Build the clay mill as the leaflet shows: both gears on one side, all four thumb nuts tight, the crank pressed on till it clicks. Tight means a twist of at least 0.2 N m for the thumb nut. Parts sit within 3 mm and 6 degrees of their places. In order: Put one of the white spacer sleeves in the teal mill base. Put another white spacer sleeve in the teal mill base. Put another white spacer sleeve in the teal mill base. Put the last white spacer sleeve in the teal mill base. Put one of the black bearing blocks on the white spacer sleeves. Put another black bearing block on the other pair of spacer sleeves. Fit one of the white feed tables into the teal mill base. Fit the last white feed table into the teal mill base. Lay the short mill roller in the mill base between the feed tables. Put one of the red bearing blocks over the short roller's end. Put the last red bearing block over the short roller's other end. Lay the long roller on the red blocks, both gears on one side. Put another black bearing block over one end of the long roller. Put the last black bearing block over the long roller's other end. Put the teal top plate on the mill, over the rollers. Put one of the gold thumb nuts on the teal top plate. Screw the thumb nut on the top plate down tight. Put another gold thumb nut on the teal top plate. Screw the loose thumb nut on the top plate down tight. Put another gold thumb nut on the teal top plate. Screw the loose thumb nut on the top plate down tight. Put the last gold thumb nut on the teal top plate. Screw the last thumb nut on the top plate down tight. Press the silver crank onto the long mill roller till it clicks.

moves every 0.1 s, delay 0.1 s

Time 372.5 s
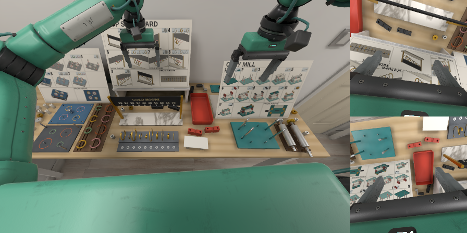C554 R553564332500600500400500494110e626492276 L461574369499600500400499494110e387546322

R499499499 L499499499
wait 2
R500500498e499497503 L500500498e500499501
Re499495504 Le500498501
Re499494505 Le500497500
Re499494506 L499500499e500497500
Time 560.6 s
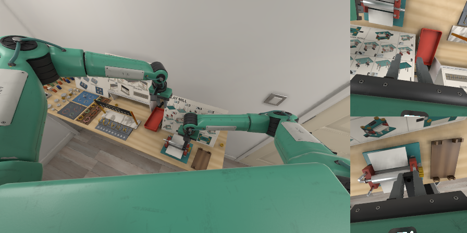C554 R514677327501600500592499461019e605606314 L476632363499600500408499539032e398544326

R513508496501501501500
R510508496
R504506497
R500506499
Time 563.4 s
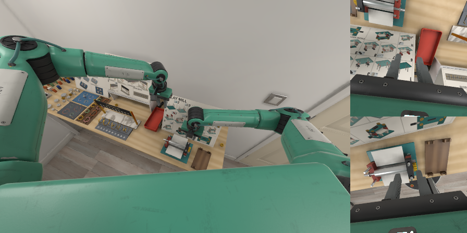C554 R518664327500600500592500461032e610601314 L476632363499600500408499539032e398544326

hold
B500500499
B503503492
B509509478
B516516461
B522522448
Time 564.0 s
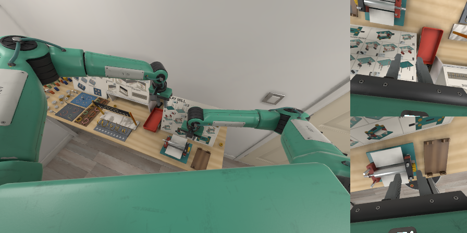C554 R518664327499600500592501461032e609601315 L476632364499600500408499539032e397544327

B526526438
B529528431
B530528429
B529528430
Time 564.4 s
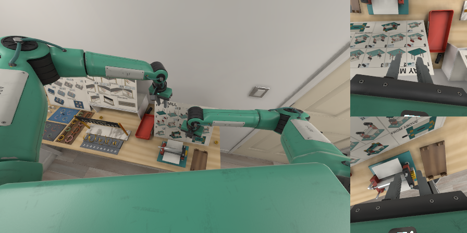C554 R518664327500600500592500461032e611601312 L476632363499600499408500539032e400544330

B526525437
B521521447
B516516461
B509510476
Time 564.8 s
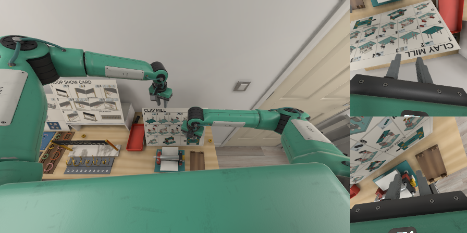C555 R518664326500600500592500461032e611601312 L476632362499600499408499539032e399544327

hold
hold
hold
hold
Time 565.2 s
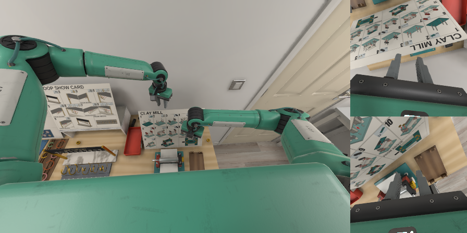C554 R518664326500600500592500461032e610601314 L476632363499600500408499539032e398544326

hold
hold
hold
hold
